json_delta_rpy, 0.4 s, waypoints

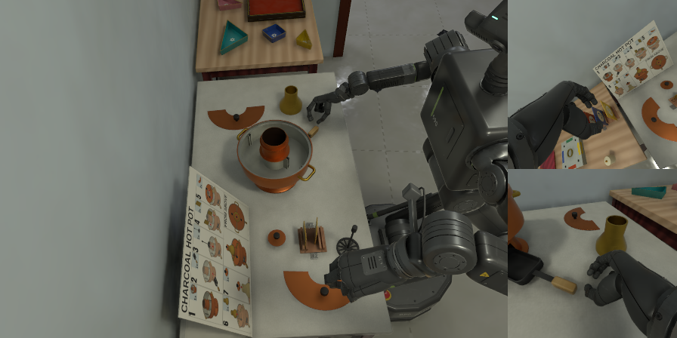R 338 -388 741, 33 45 -83, 78 -63 -4, 19, tips 16 34 121, 23 67 124, 6 68 124, -10 40 65, -21 39 58. L 397 422 1202, 0 -1 -100, -100 0 0, 36, tips 15 -21 124, 24 -72 126, 6 -73 125, -10 -40 65, -21 -39 59. Base. Camera 547 658 1932, 3 -57 -82, -100 3 -6

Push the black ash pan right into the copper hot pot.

{"right": {"position": {"x": 6.0, "y": -2.8, "z": -1.2}, "rotation": {"roll": -0.1, "pitch": 0.1, "yaw": 0.0}, "grip": 0.37, "thumb": {"thumb_x": -1.0, "thumb_y": -12.3, "thumb_z": 2.5}, "index": {"index_x": 0.6, "index_y": 4.9, "index_z": 0.9}, "middle": {"middle_x": 0.0, "middle_y": 4.3, "middle_z": 1.5}, "ring": {"ring_x": -0.1, "ring_y": -0.7, "ring_z": 1.6}, "little": {"little_x": 0.4, "little_y": 0.0, "little_z": 1.7}}, "left": {"position": {"x": -0.1, "y": 0.0, "z": 0.0}, "grip": 0.37, "thumb": {"thumb_x": 0.0, "thumb_y": -0.3, "thumb_z": -0.1}, "index": {"index_x": 0.1, "index_y": 0.5, "index_z": -0.1}, "middle": {"middle_x": 0.0, "middle_y": -0.1, "middle_z": 0.0}, "ring": {"ring_x": -0.1, "ring_y": -0.1, "ring_z": -0.6}, "little": {"little_x": 0.2, "little_y": 0.0, "little_z": 0.0}}}
